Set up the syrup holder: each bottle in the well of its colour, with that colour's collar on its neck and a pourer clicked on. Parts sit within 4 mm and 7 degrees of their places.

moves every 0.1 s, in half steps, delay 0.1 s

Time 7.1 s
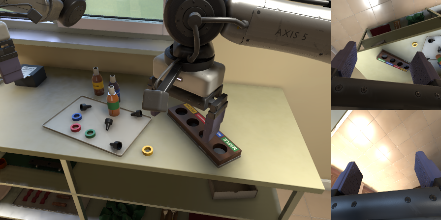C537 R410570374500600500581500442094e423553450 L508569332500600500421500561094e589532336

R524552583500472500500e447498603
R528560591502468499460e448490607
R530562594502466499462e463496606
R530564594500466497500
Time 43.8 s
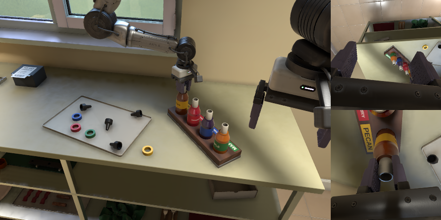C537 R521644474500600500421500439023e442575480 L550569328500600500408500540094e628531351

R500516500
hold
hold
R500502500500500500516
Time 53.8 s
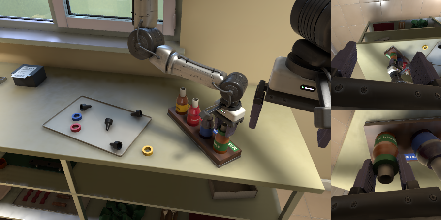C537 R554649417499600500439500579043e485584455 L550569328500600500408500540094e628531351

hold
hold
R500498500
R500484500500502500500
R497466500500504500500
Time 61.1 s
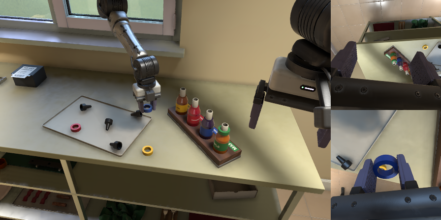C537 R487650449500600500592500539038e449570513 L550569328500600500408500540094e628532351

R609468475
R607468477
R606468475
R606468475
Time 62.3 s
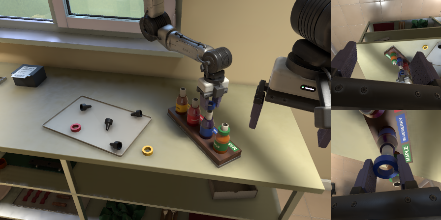C537 R543636437500600500592500539038e491584499 L551569328500600500408500540094e628532351

hold
hold
R498512501
R498526501
R500530500
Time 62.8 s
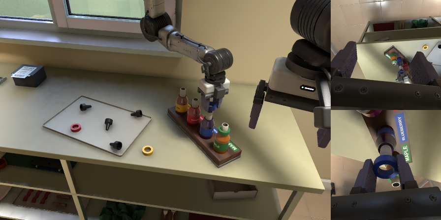C537 R543637436500600500592500539038e491584499 L550569328500600500408500540094e628532351

R500528500
R500534500
R500542500
R500534500
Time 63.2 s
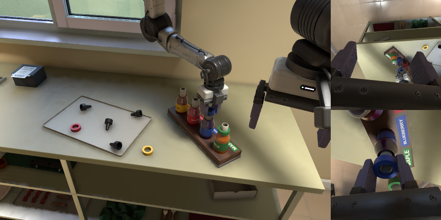C537 R543644436500600500592500539038e491584498 L550569328500600500408500540094e628532351

R500520500
R500508500
hold
R500500500
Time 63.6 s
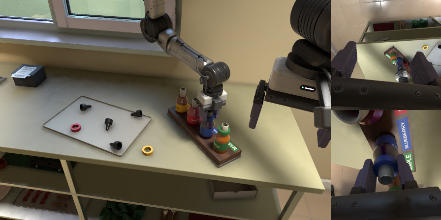C537 R543649436500600500592500539038e492585497 L550569328500600500408500540094e628532351

hold
R500500500500500500519
hold
hold
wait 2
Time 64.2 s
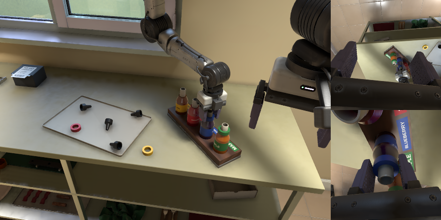C537 R543649436500600500592500539048e492585497 L550569328500600500408500540094e628532351

hold
R500498500
R500484500
R496466501
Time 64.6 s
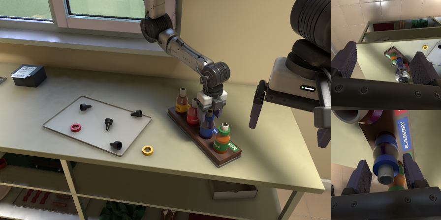C537 R543648436500600500592500539057e492585497 L550569328500600500408500540094e628532351

R480446504500494500500
R457440504500488500500
R424458508500484500500
R397486510500482500500
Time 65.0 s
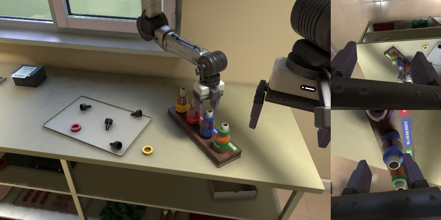C537 R538638437500600500590500544057e488584500 L551569328500600500408500540094e628532351

R382512511500482500500
R381524510500482500500e394478509
R384530510500482500500e397474507
R385532511500480500500e401470506
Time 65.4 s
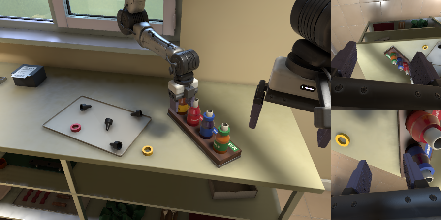C537 R514640439501600500584500555057e468581503 L550569328500600500408500540094e628532351

R388534512500480500500
R385534511501482502500
R387534510500482500500
R385534511500482500500
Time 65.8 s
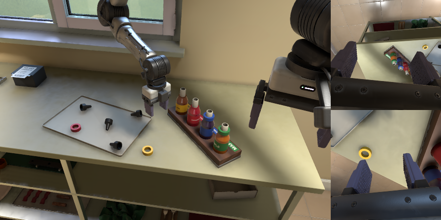C537 R491647442500600500575500566057e449574505 L550569328500600500408500540094e628532351

R385534511500482500500
R384534510498482501500
R387532510500482500500
R388532512500482500500
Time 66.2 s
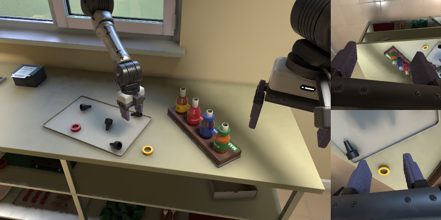C537 R467654444500600500566500575057e434566505 L550569328500600500408500540094e628532351

R387532510500482500500
R388532512500482500500
R388532512500482500500
R387534510500482500500
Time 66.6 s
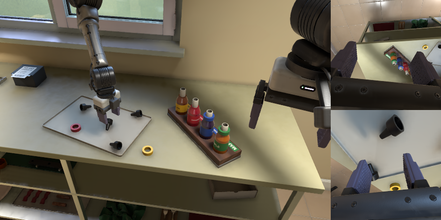C537 R444661447500600500556500583057e425559503 L550569328500600500408500540094e628532351

R387534510500482500500
R388532512500482500500
R398528511501482502500
R413524507500484503500
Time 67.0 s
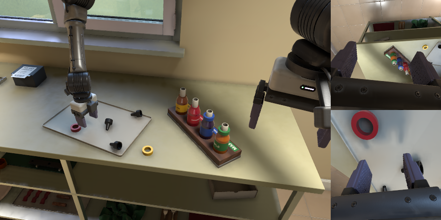C537 R421668449501600500545499590057e420555498 L550569328500600500408500540094e628532351

R437518505498490501500
R458512506500494500500
R480506504
hold
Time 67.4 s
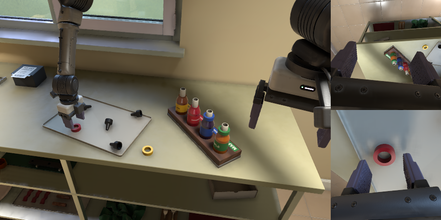C537 R408671451500600500538500592057e419556493 L550569328500600500408500540094e628532351

hold
hold
R500512500
R500524500
R502534499
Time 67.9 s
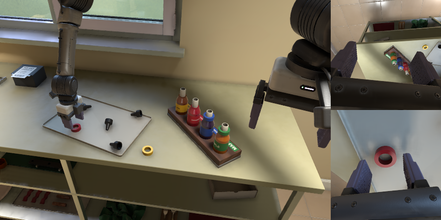C537 R408673451500600500538500592057e420558491 L550569328500600500408500540094e628532351

R502532499500500500478
R500524500
R500512500
R500506500
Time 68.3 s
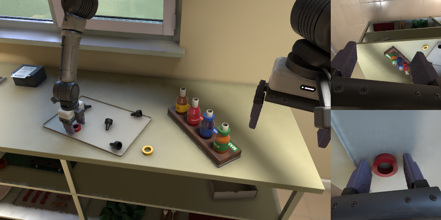C537 R408678451500600500538500592057e423561488 L550569328500600500408500540094e628532351

hold
R500500500
hold
hold
